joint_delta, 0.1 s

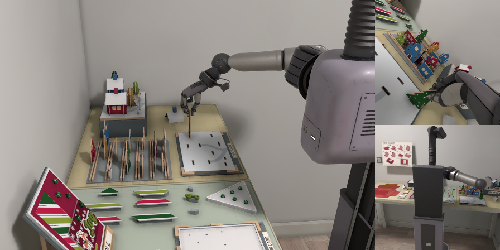R joints 105 124 68 103 -82 -45 -30, 317 -510 101, 7 -1 -100, 100 4 6, 0, tips 13 34 105, 20 45 106, 5 44 106, -9 36 47. Torso joints 791. Base. Camera 460 661 614, -10 -90 -43, -99 11 1

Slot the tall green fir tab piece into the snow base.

R501498496497501503498500t503519492i498491496m499489493r500500500 B500500500
